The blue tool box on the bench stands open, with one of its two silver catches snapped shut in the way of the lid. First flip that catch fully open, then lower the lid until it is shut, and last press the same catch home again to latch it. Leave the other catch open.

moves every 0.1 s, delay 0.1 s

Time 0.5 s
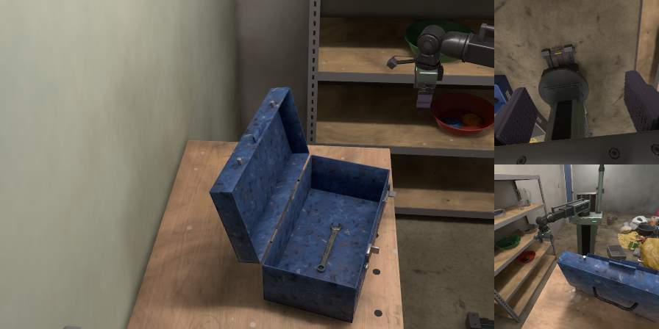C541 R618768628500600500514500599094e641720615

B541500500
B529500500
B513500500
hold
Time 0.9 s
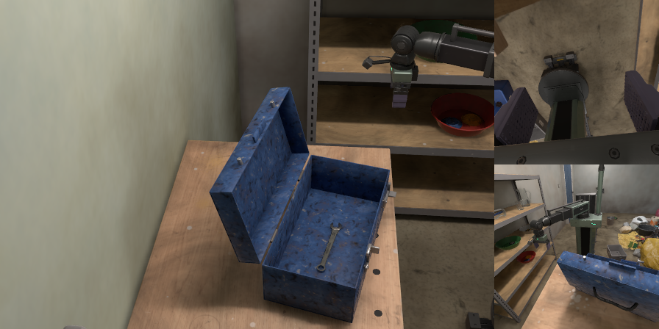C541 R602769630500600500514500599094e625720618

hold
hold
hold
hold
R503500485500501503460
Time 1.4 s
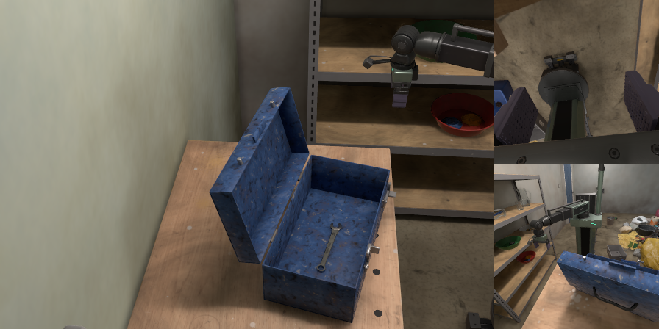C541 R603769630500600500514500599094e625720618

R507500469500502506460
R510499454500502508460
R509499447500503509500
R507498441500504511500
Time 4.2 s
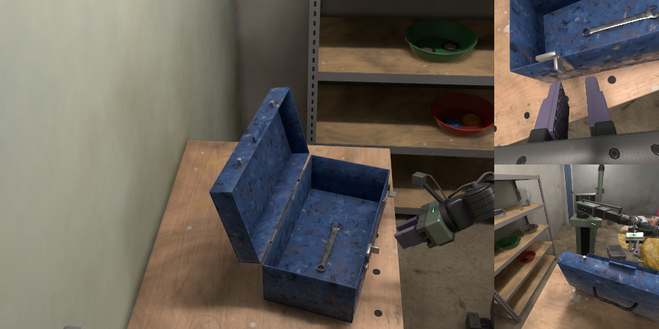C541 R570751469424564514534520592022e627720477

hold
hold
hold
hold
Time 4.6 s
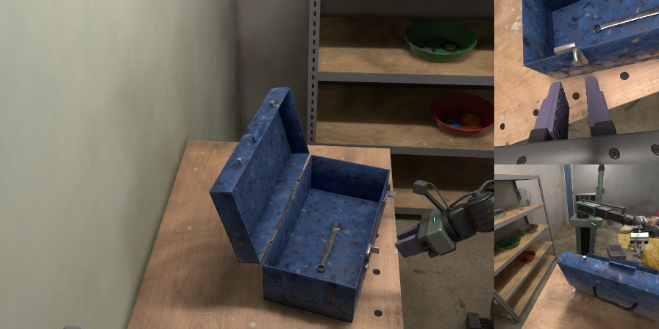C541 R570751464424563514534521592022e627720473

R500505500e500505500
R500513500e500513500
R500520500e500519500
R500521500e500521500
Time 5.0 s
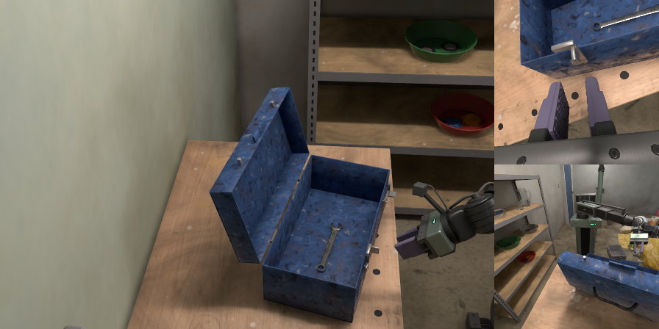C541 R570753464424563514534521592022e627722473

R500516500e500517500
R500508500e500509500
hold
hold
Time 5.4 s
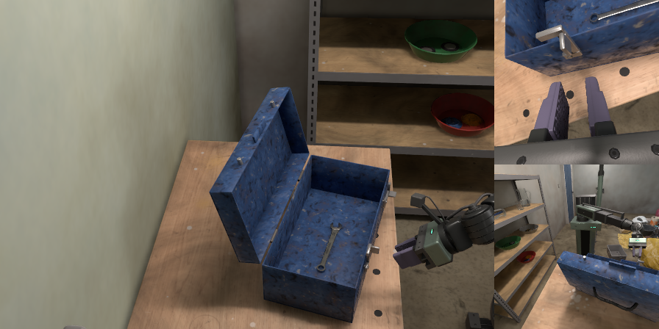C541 R570760464424563514534521592022e627729473

R490499503500501501500
R481499505
R480500506
R483500506
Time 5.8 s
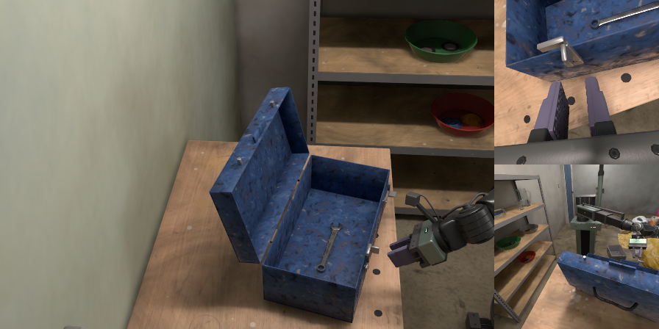C541 R565760466424563515535521591022e623729473

R487501508500500500500
R492502509500500499500
R499502511499500498500
R503503511499499498500
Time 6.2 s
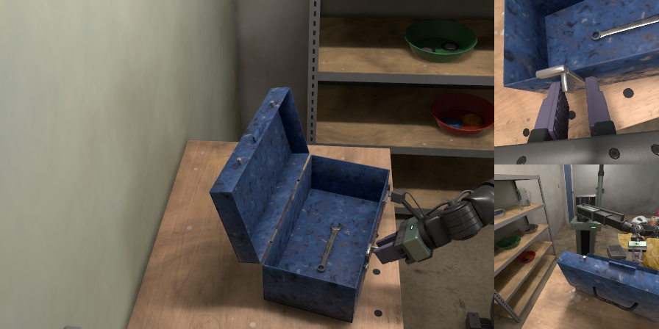C541 R560760468424563515535521591022e617729476

R503502507
R501501502500500499500
R500500500
hold
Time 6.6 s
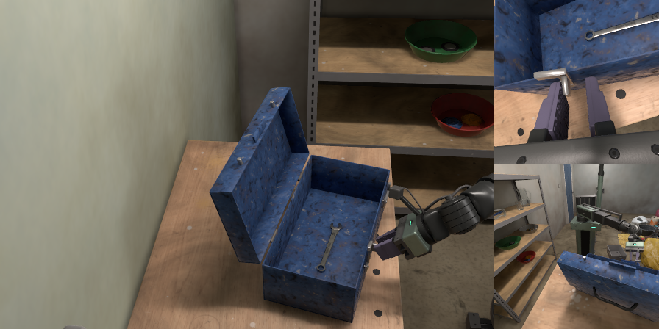C541 R561761472425565513534521592022e618729479

R501501501
R503502506499500498500
R505505511498499496500
R505509512497498493500
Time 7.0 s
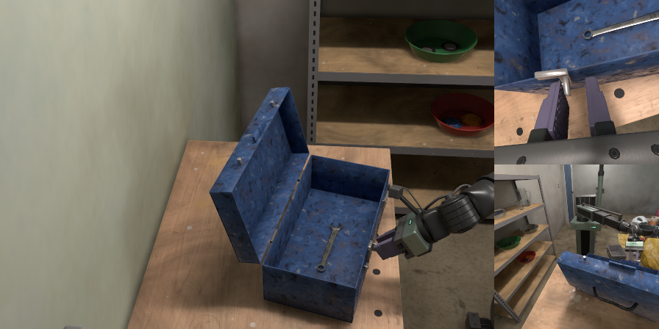C541 R561761472426566513535521592022e618729480

R505513510496498490500
R504515507496498487500
R503516505495497486500
R502515503495497486500
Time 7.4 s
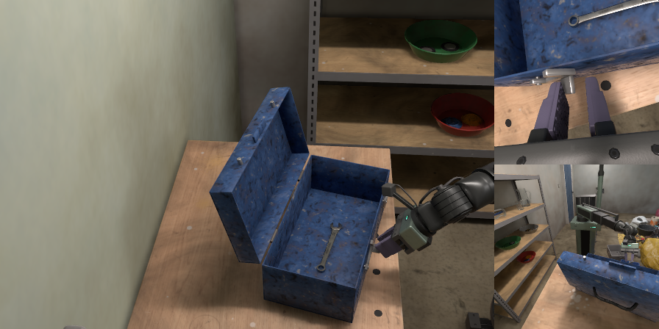C541 R563766477436576507535521591022e616729486

R501513501495497486500
R500512500495497486500
R500510499495497487500
R500506499497498492500
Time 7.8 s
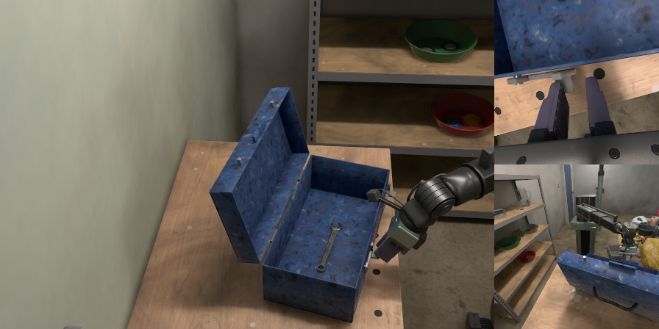C541 R564772478453588498535521591022e609729490

hold
hold
hold
R498497500e498495499
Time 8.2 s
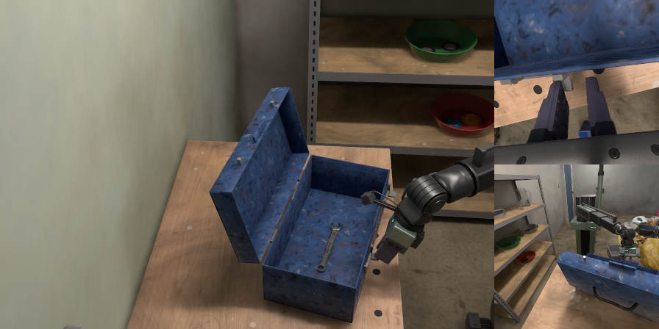C541 R564773478459591494534521591022e607729492

R498489500e498488499
R499483500e499482499
R501483500e500483499
R500490499e500489500
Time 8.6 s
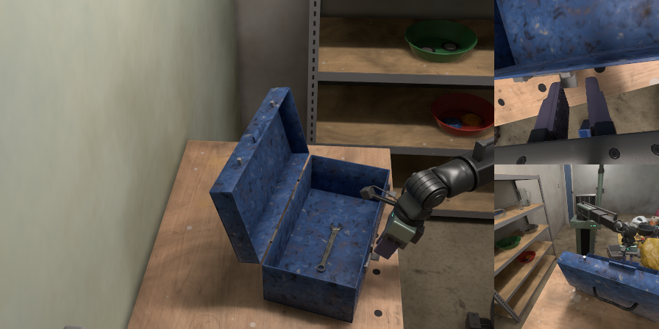C541 R564768478459591495535521592022e606725491

hold
R500500500
hold
hold
R504493500504502510540
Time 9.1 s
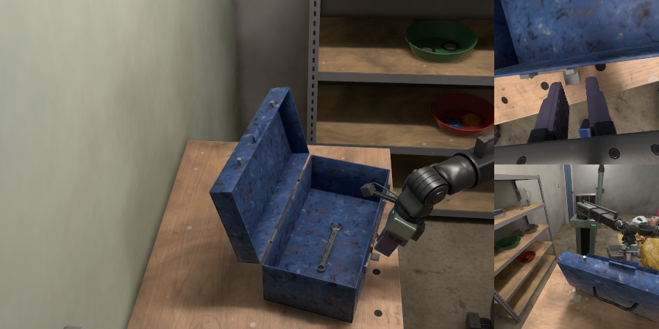C541 R564767478459591495535521592022e606722491

R506484501510504519540
R504476505517501524540
R497470510523497525540
R493468512529491522540
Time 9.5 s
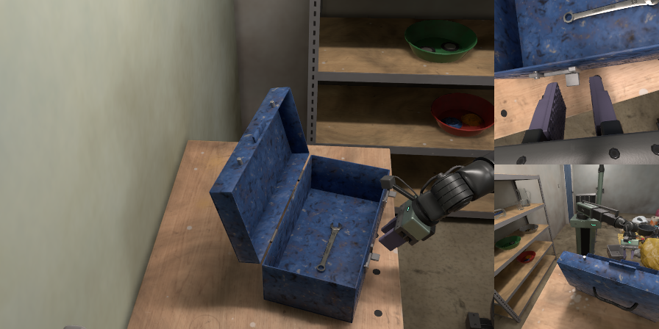C541 R565759479436576511531512594036e616722487

R489468513532488516540
R483471515534487512536
R477472517535487509500
R470472520535488507500
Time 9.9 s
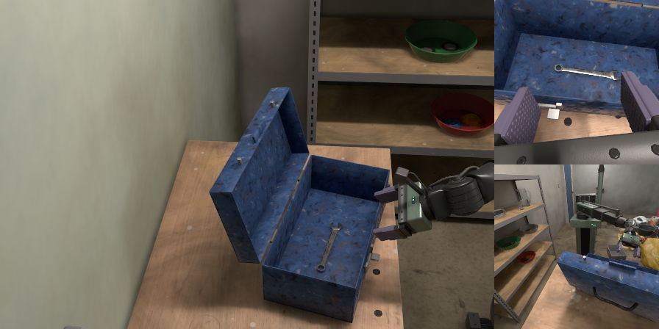C541 R559746485418550528515472595093e621722485

R465470521536489507500
R462470522537490506500
R461469523537492506500
R459467524538494507500
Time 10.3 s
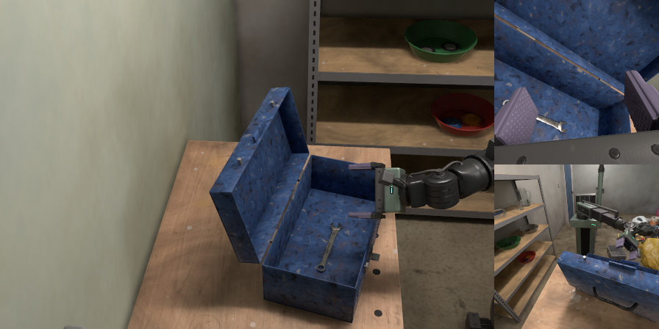C541 R544734495410525534505427568094e612722489

R459465523538496508500
R458463523537499509500
R456461523535501511500
R454461522530502513500
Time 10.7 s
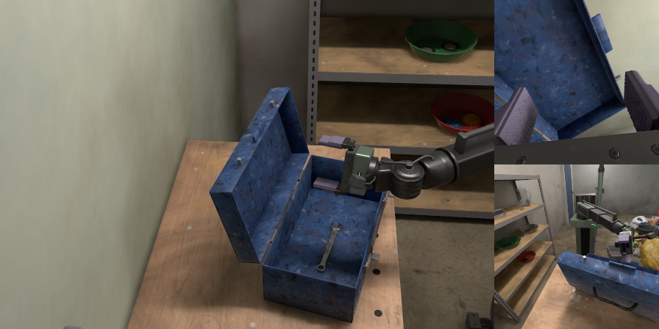C541 R526719505407495536513403520094e597722496

R456463521524503514500
R464470516516503513500
R474478511509501511500
R487488506504500507500
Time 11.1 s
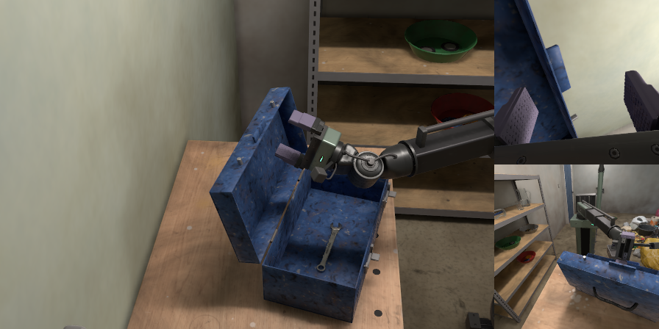C541 R509706512412467534531406489094e577722503

R496495503
hold
hold
R491502503500500499500
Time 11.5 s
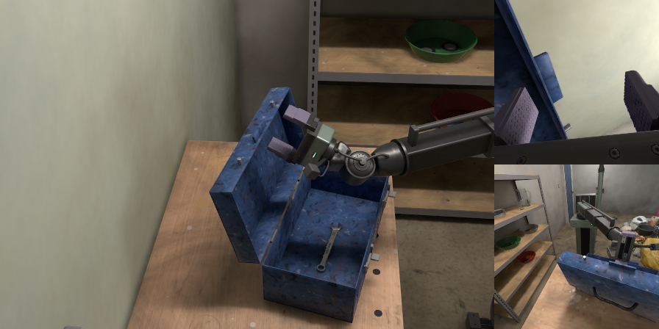C541 R507704513413463533535407487094e573722505

R482503506500500498500
R477503508
R477502508499500499500
R480500507500500500500
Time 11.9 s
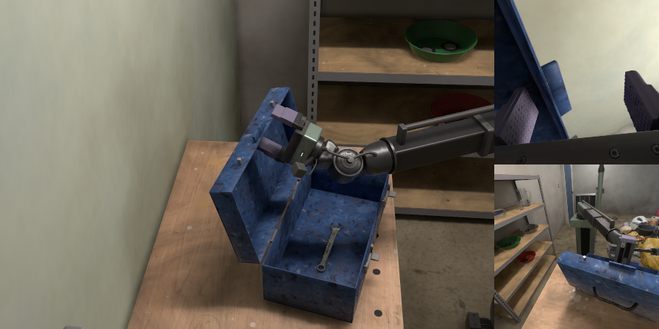C541 R499705516412465533533406487094e567722506

R484498506501500501500
R491495504501500503500
R497492501501499505500
R505492498502500505500
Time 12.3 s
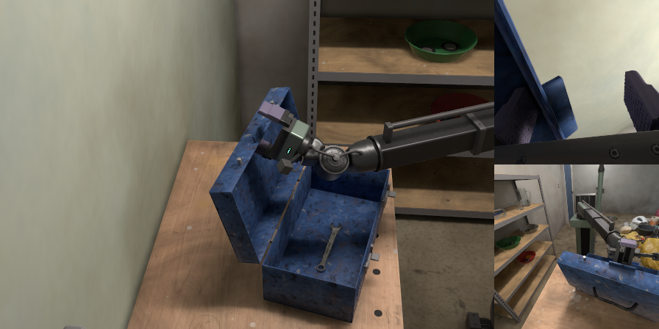C541 R493703518413462533536407487094e560722508

R512493496502500504500
R517492495502500504500
R518492494502500505500
R521492492502500505500
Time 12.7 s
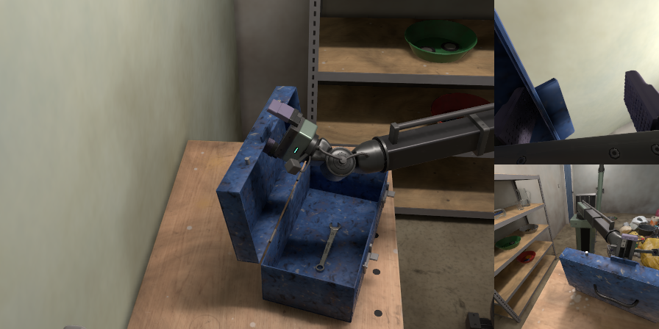C541 R499701516416457531541410485094e563722508

R525492491502500505500
R528493490
R529495489501500503500
R530496489
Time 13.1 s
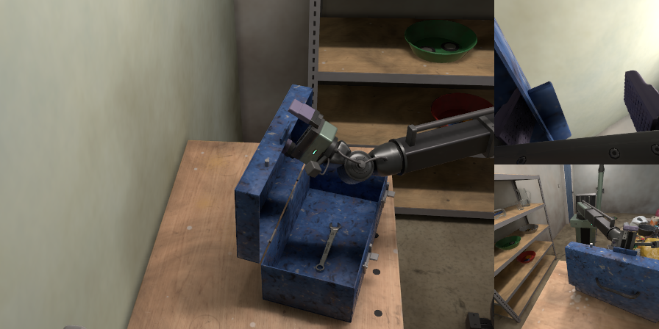C541 R510698512418452531545412483094e572722505

R530498489
R530500489
R530502488499500499500
R530505489499500497500
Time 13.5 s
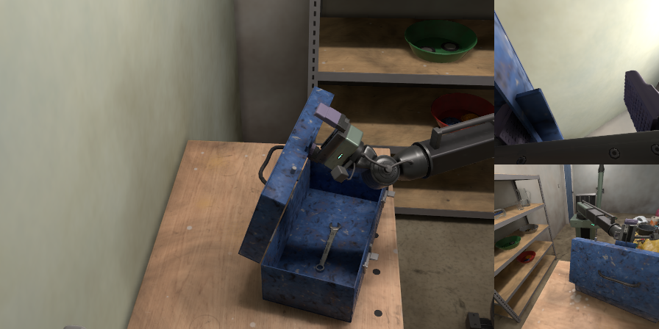C541 R523698507418452531545412483094e585722501

R528509489498500495500
R526515490497500491500
R524520490495500488500
R521523492494500486500
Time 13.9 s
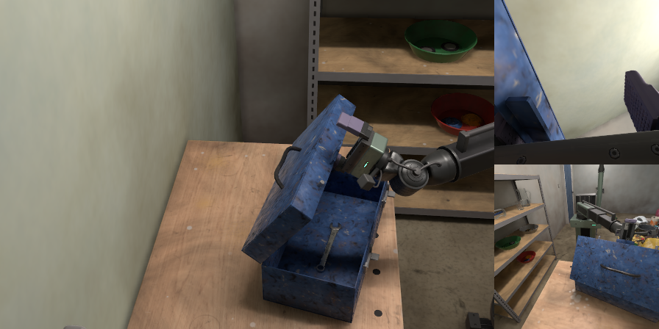C541 R535704502413462532535407487094e598722497

R517527494494500484500
R513530495494500483500
R511531496493500483500
R509531496493500483500
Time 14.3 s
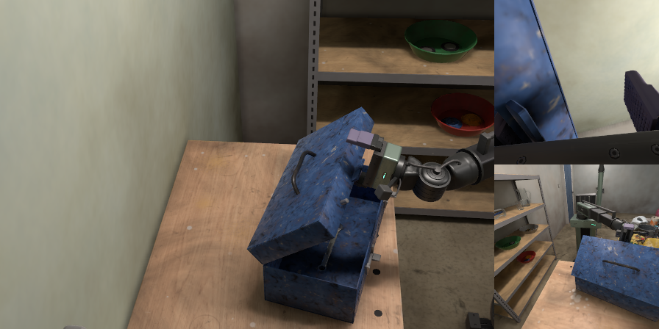C541 R542715500407486535513401495094e609722494

R507531496494500483500
R506531497494500483500
R505530498493500484500
R504530499493500484500
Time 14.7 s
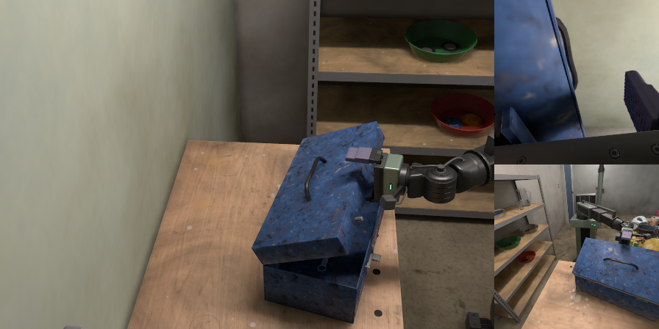C541 R545726499407509535491400503094e612722493

R503530499494500483500
R502530500494500483500
R501528500494500484500
R505523498495500486500
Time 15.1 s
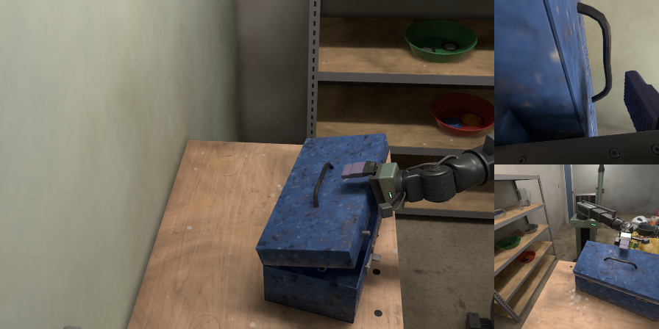C541 R547740498413538533465407513094e612722493

R510518496496500489500
R515514494496500491500
R517511494497500493500
R511507497
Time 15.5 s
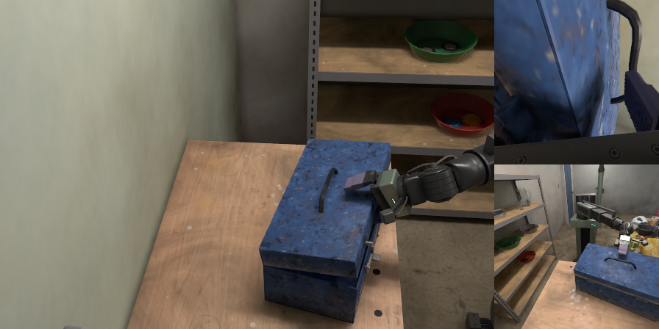C541 R551747496420552530451415518094e612722493

R504503499499500498500
R500501500
hold
R500501500
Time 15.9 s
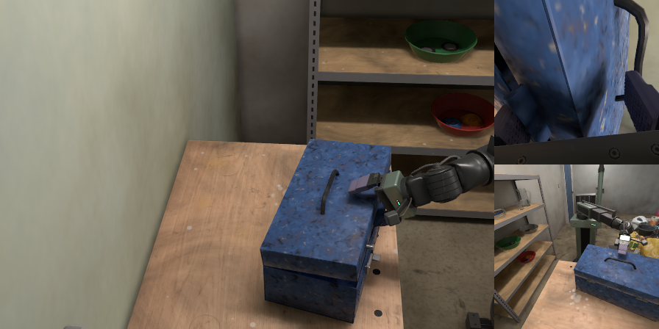C541 R553749495422555529449416519094e614722493

R505502499500500499500
R509504497499500497500
R509507497498500495500
R506509497498500494500
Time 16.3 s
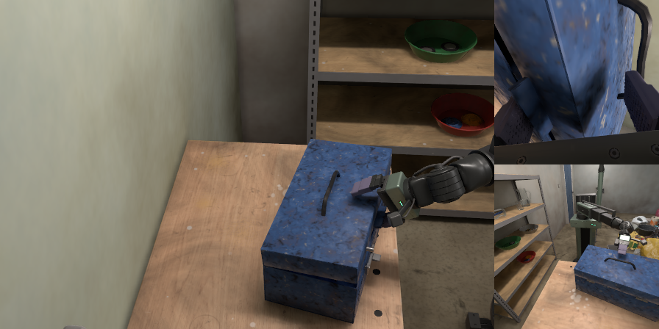C541 R556750495423557528446418520094e615722492

R504510498498500494500
R502509499498500494500
hold
hold
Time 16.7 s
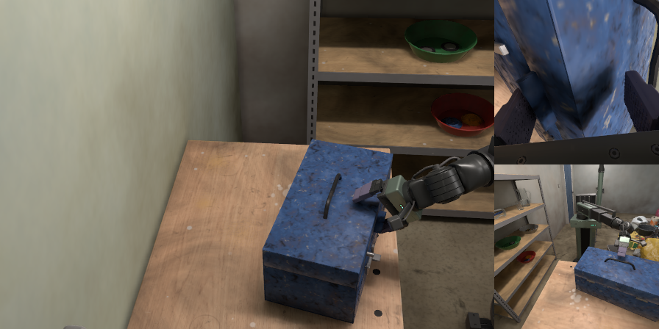C541 R557754494428564527440423522094e615722492

hold
R510500496
R522500491
R533500486498502500500
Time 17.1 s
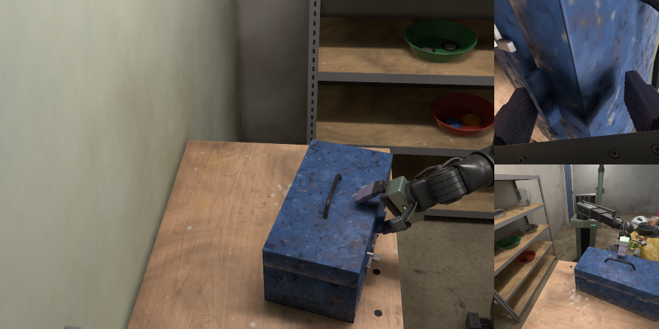C541 R560754493428565527439424523094e616722492

R537501483495505500460
R534504482489512500460
R526507482482520501460
R517509479478524502460
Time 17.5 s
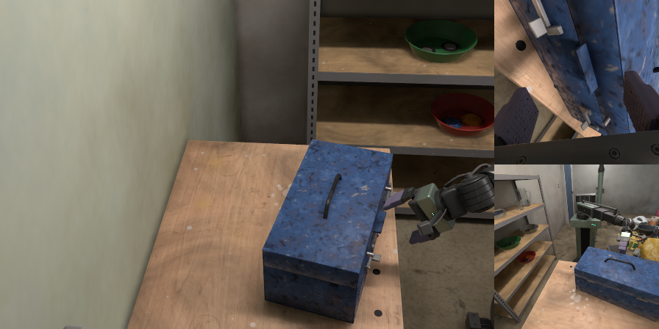C541 R575755486432567528444427540085e628722487

R510509476477525502472
R504510478477525502500
R499510481477525502500
R495509483477525502500
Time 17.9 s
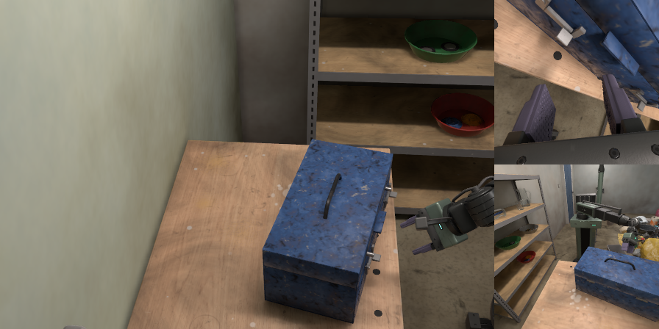C541 R579759476440575527470447579050e629722478

R492508484477525501500
R489507485476525502500
R486506486477524502500
R484506487479522502500
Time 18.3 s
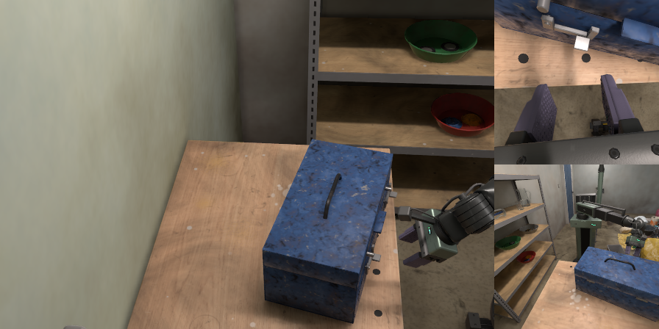C541 R575762469447582521506479598050e622722474

R485504490482519502500
R491502494489512501500
R498501498496504500500
hold
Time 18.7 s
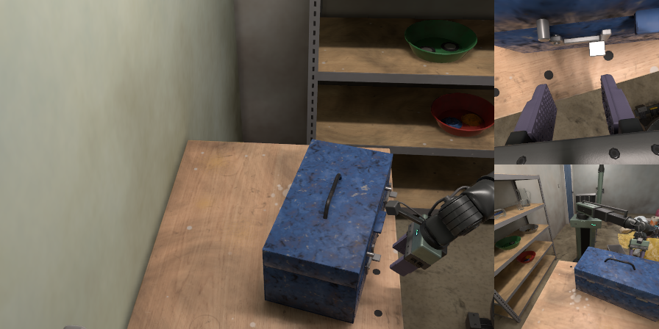C541 R570763465450585515529500596050e615722472

hold
hold
R500505500e500505500
R500512500e500513500
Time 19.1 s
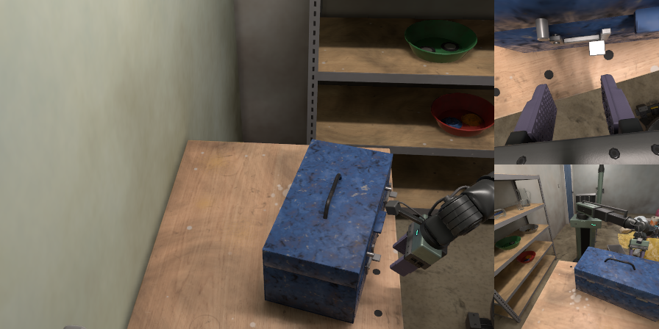C541 R570763465450585515529500596050e615722472

R500520500e499518500
R500526500e498522500
R500528500e497522500
R500528500e498522500
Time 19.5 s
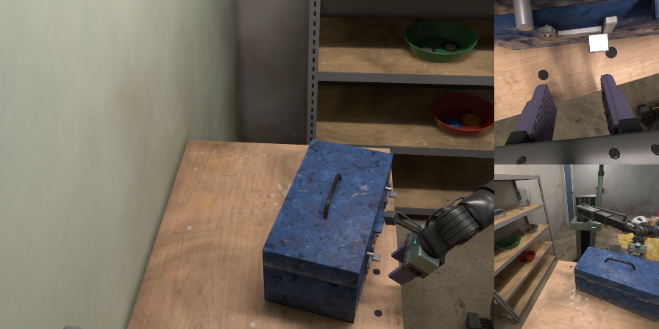C541 R570772465450586515528500596050e615729472

R500527500e499522500
R500523500e501522500
R500516500e503518499
hold
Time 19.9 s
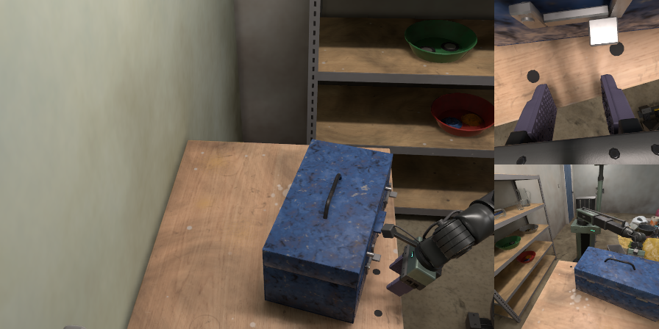C541 R570782465450585515528500596050e615739472

hold
hold
hold
hold
R491500503
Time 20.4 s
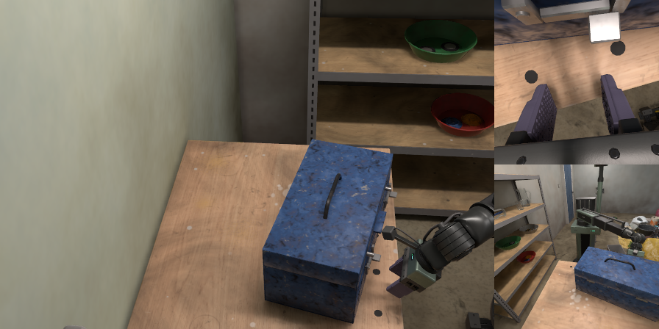C541 R570783465450585515528500596050e615741472

R483500505
R479500507500500501500
R481497507501500503500
R488492505502500508500
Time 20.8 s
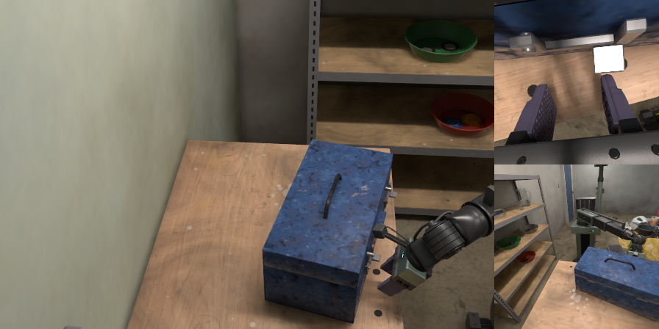C541 R564783467449585515528500596050e610741474

R495487504504500513500
R498483503505500515500
R498481502505500516500
R498480501505500516500
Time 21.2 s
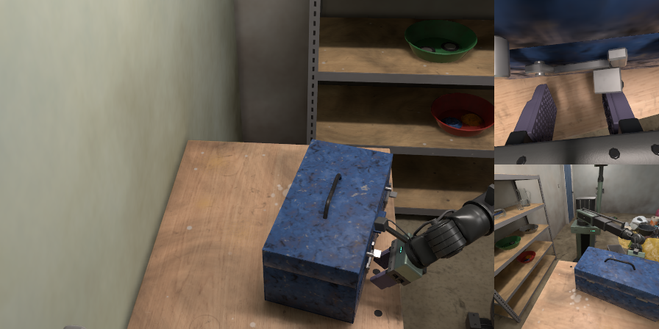C541 R561778469436575519529500596050e612741474

R498479500505500516500
R497478497504500516500
R495478495504500515500
R491480494504500513500
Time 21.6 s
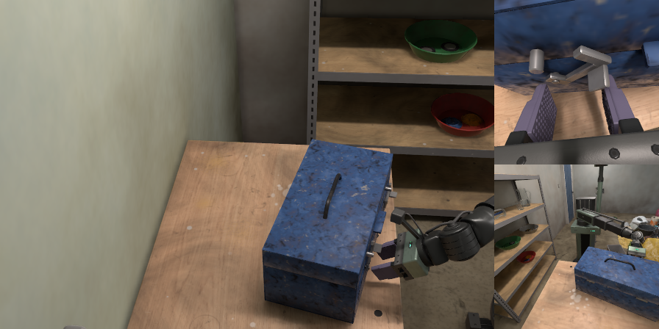C541 R560769469421556524529500596050e618741472

R490483493504500511500
R493490495502500507500
hold
R500499500
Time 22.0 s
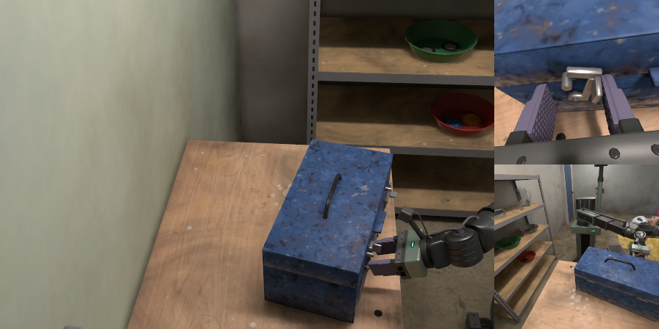C541 R556762466413542526529500596050e618741469

R500500500501500500463
hold
R500500500500500500500
hold
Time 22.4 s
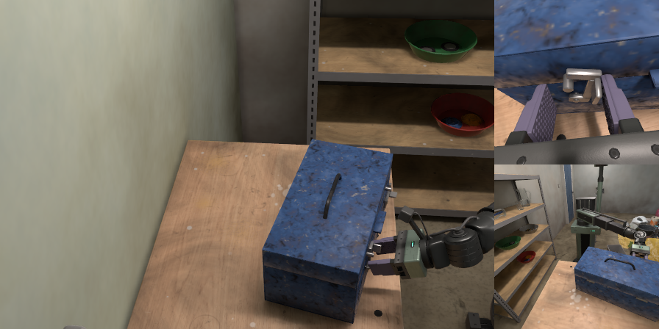C541 R556762466413542526529500596050e618741469

hold
hold
hold
hold
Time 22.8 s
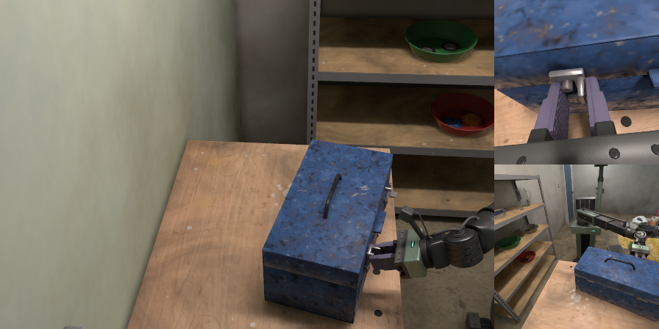C541 R556762467413542527529500596022e618741469

hold
hold
R500501499500499500510
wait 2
R500500500
R506503499500499498540
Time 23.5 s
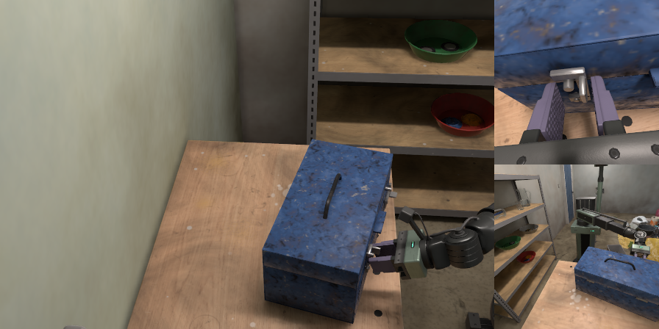C541 R556762466413542527529500596032e618741468

R516508495499500495540
R525514491497500491540
R531520489496500487534
R533523488495500485500
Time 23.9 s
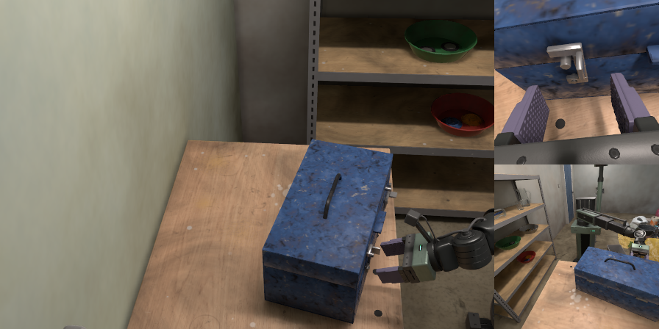C541 R562765464416548525529500596072e623741467

R533524488495500484500
R530522490495500484500
R526518491496500486500
R518512494497500490500
